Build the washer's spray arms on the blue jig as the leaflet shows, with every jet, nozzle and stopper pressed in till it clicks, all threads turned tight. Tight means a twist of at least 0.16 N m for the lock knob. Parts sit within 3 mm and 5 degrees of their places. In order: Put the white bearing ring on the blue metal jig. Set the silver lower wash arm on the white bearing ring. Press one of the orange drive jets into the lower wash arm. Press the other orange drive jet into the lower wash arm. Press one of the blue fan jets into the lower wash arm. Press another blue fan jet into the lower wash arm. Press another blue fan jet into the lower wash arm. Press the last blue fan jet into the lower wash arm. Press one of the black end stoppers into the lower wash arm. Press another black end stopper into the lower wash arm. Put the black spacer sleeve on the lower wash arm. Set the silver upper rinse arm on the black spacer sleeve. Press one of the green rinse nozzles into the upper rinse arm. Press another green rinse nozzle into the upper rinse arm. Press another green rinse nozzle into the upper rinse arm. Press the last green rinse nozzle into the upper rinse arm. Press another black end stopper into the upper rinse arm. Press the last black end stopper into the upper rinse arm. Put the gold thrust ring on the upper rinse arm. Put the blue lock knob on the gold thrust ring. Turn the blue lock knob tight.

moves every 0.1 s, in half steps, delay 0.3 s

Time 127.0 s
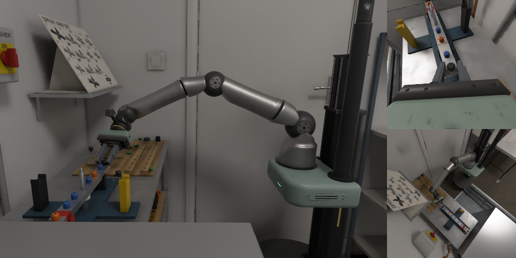C513 R425581471479559422403500526029e523517522

R500482500
R501464504
R506460523503506497500
R511472549506516492500
R518490580509524489500
R522506602511530487507
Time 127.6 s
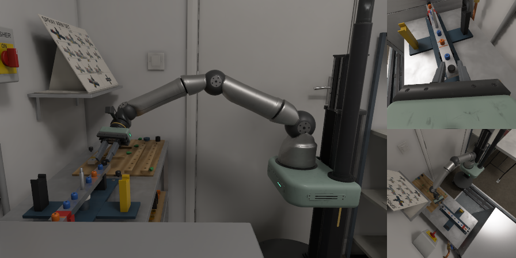C513 R425578471479559422403500526029e524515522

R525512611513534486500
R525512613513536486500e536454511
R525514613511536487500e533460507
R525514613509538489500
R526514615510538491500
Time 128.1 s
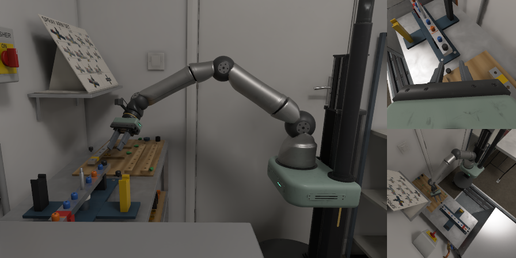C513 R430576494468568434413506549036e533501527

R527514613510538491500
R526514615508540492500
R525514613509540493500
R525514613507540496500
R525514613507540496500
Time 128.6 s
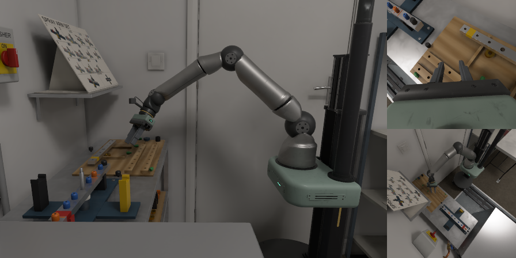C513 R438579525455577455437508577036e541491531

R526514615506540498500
R525514613506540500500
R526514617504540501500
R525514613505540503500
R525514613505540505500
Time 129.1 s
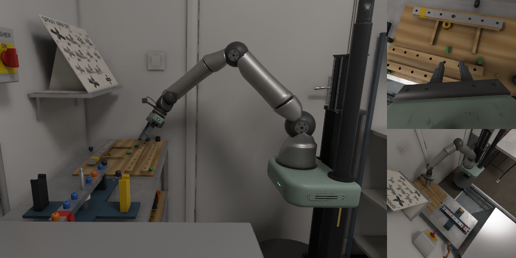C513 R445583557445581479471505596036e546488535

R526514609504538505500
R523512597504534507500
R518508580504528507500
R512506559502520506500
R507506540501514504500
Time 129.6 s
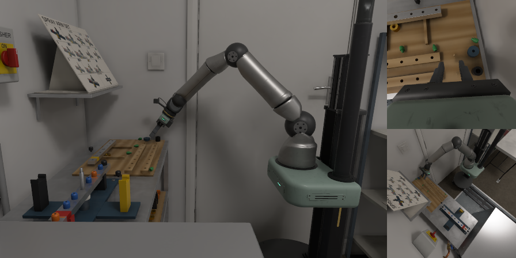C513 R452587589439579505509501600036e547489542

R505504519501508502500
R502500506
hold
hold
R499514496
